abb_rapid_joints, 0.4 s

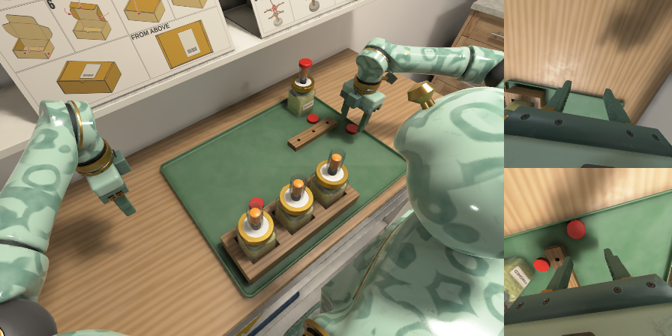R joints 115 68 -103 109 -116 105 -81, 466 -343 80, 0 4 -100, -100 2 0, 59. L joints 131 47 -114 84 -106 112 -94, 551 319 180, 0 1 -100, 100 -1 0, 60. Torso joints 264. Base. Camera 135 260 662, 51 -34 -79, -59 -80 -4
T_ROB_R: MoveAbsJ [114.9,67.6,-102.6,109.2,-116.1,105.4,-81.0], vmax, fine, tool0;
T_ROB_R: g_MoveTo 58.7;
T_ROB_L: MoveAbsJ [131.5,46.6,-114.4,83.7,-106.3,111.6,-93.8], vmax, fine, tool0;
T_ROB_L: g_MoveTo 59.9;
Set_torso [264.2];
Set_base [0.0,0.0,0.0];

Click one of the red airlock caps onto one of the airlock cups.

T_ROB_R: MoveAbsJ [112.0,69.1,-104.6,103.5,-118.5,101.8,-87.2], vmax, fine, tool0;
